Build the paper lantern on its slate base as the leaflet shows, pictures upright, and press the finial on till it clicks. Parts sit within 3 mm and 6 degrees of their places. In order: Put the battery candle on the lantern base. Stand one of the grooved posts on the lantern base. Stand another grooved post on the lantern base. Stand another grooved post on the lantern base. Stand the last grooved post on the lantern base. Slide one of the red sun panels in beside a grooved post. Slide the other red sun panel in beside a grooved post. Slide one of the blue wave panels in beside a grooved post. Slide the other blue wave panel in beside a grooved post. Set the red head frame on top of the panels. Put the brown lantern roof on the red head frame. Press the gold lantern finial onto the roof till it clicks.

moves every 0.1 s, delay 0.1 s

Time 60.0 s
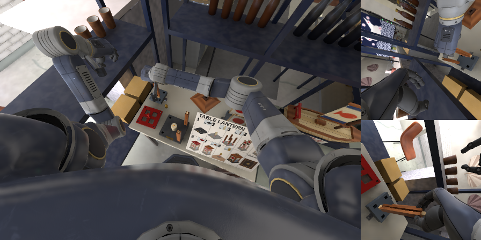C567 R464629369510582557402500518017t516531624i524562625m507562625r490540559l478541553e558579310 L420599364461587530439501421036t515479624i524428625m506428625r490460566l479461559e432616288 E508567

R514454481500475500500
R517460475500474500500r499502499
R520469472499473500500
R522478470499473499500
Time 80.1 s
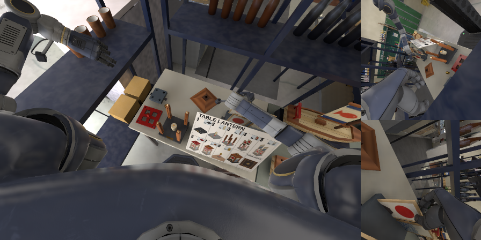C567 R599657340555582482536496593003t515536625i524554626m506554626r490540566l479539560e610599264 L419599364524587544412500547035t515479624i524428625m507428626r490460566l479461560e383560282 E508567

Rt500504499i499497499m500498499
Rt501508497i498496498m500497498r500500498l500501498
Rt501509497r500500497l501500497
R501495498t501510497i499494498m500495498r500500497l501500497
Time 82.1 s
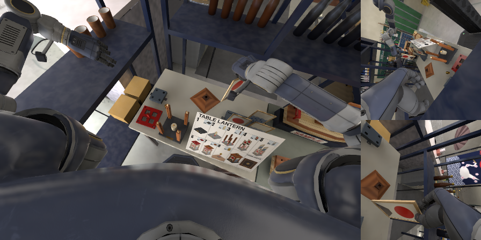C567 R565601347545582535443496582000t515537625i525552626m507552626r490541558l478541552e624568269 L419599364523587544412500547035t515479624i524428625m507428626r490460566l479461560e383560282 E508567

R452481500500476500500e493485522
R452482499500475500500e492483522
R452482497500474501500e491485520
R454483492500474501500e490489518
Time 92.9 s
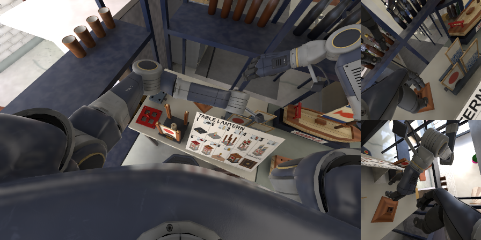C567 R577599343489587549402500479025t515527624i523566626m507566625r490540566l478539559e627569255 L571636324497600508443504418024t515473624i523433625m506434625r490460566l478461560e480579318 E508567

L547520491498486495500e552505467
L542522493499488496500
L533525494499490496500
L519526496500494497500
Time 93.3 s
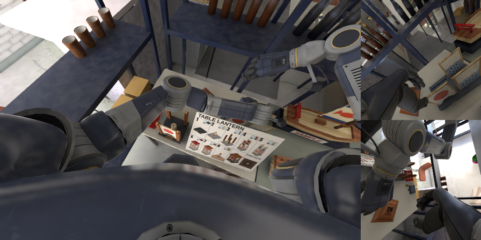C567 R577599343489587549402500479025t515527624i523566626m507566625r490540566l478539559e627569255 L590647321501600504459504409024t515473624i523433625m506434625r490460566l478461560e500581303 E508567

L506526499
L500521502
L498515501500500499500
L499508500
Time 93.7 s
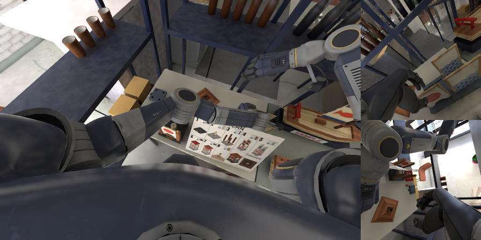C567 R577599343489587549402500479025t515527624i523566626m507566625r490540566l478539559e627569256 L592656321502600505461505408024t515473624i523433625m506434625r490460566l478461560e504585297 E508567

L499503499
L499500499
hold
hold
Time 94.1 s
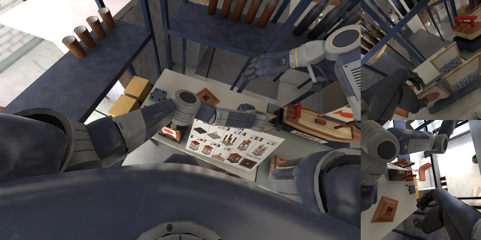C567 R577599343489587549402500479025t515527624i523566626m507566625r490540566l478539559e627569256 L592657321502600505461505408024t515473624i523433625m506434625r490460566l478461560e504585296 E508567

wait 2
R498499499 L498499499
R497499499 L496499500
R496499499 L496499500
hold
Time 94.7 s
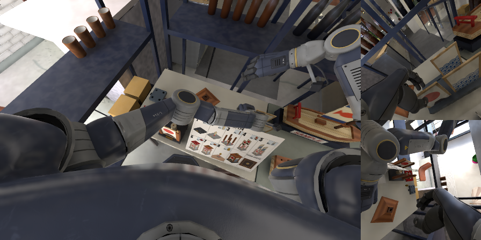C567 R576599343489587549402500479025t515527624i523566626m507566625r490540566l478539559e627569256 L591657322502600505461505408024t515473624i523433625m506434625r490460566l478461560e503585297 E508567

hold
hold
Lt500496500i500502500m500503500
Lt500495500i500504500m500504500
Lt500495500m500504500
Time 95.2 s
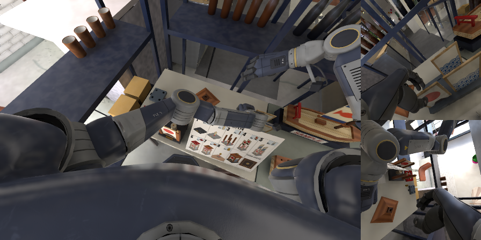C567 R576599343489587549402500479025t515527624i523566626m507566625r490540566l478539559e627569256 L591657322502600505461505408019t515470624i523435625m506436625r490460566l478461560e503585297 E508567

Lt500495500i500504500m500504500
Lt500496500i500504500m500504500
Lt500496500i500504500m500504500
Lt500495500i500504500m500505500
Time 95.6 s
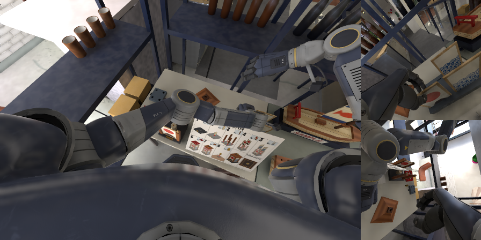C567 R576599343489587549402500479025t515527624i523566626m507566625r490540566l478539559e627569256 L591657322502600505461505408009t515465624i523440625m506441625r490460566l478461560e503585297 E508567

Lt500495500i500504500m500505500
Lt500495500i500504500m500505500
Lt499500500i500505500m500501500
Lt500500499i500505500m500499499
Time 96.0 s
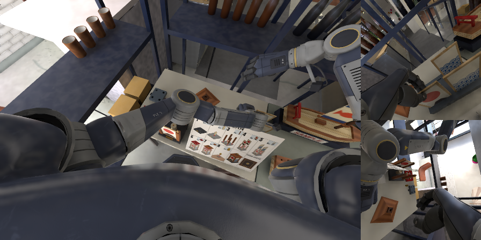C567 R576599343489587549402500479025t515527624i523566626m507566625r490540566l478539559e627569256 L591657322502600505461505408002t515462625i524445626m506445626r490460566l478461560e503585297 E508567

Lt500494498i500501499m500502499l501500499
Lt501488497i499501499m500505499r500500497l501500498
Ll501500497
L499498499t501491497i499503498m499505498r500500497
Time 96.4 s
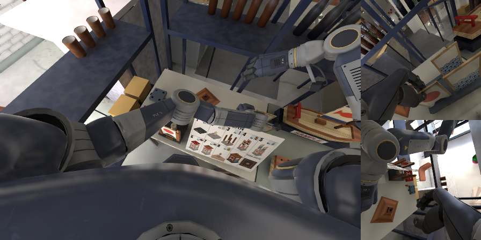C567 R576599343489587549402500479025t515527624i523566626m507566625r490540566l478539559e627569256 L591657322502600505461505408000t515460625i523444626m507445626r490460564l479461558e503585297 E508567

L499491499i499504498r500500497l500500497
L498483499r500500497
L496478498e497490511
L493475498r500499497l501499498
